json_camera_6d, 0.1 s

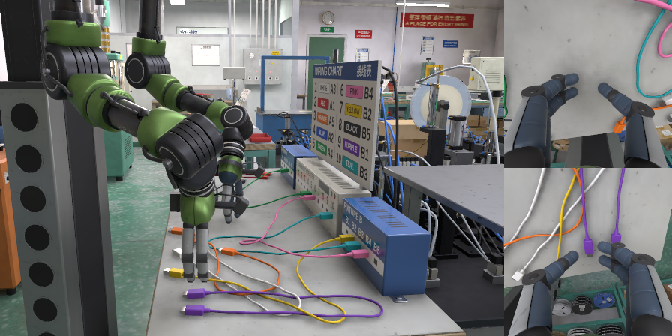R -91 171 737, -1 98 22, -1 22 -98, 28, tips 0 -23 145, 12 22 146, -12 22 147. L -54 118 1092, -1 98 22, -20 21 -96, 28, tips 0 23 145, 12 -22 146, -12 -22 146. Base. Camera 383, 0 -98 -22
{"right": {"position": [-0.091, 0.171, 0.737], "rotation": [1.000, 0.011, -0.007, -0.009, 0.217, -0.976], "gripper": 0.028, "thumb": [0.000, -0.023, 0.145], "index": [0.012, 0.022, 0.146], "middle": [-0.012, 0.022, 0.147]}, "left": {"position": [-0.054, 0.118, 1.092], "rotation": [0.980, 0.051, -0.192, -0.199, 0.211, -0.957], "gripper": 0.028, "thumb": [0.000, 0.023, 0.145], "index": [0.012, -0.022, 0.146], "middle": [-0.012, -0.022, 0.146]}, "base": [0.000, 0.000, 0.000]}

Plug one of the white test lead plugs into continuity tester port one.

{"right": {"position": [-0.091, 0.171, 0.737], "rotation": [1.000, 0.011, -0.007, -0.009, 0.218, -0.976], "gripper": 0.028, "thumb": [0.000, -0.023, 0.145], "index": [0.012, 0.022, 0.146], "middle": [-0.012, 0.022, 0.146]}, "left": {"position": [-0.055, 0.112, 1.089], "rotation": [0.974, 0.060, -0.217, -0.224, 0.207, -0.952], "gripper": 0.028, "thumb": [0.000, 0.023, 0.145], "index": [0.012, -0.022, 0.146], "middle": [-0.012, -0.022, 0.147]}, "base": [0.000, 0.000, 0.000]}
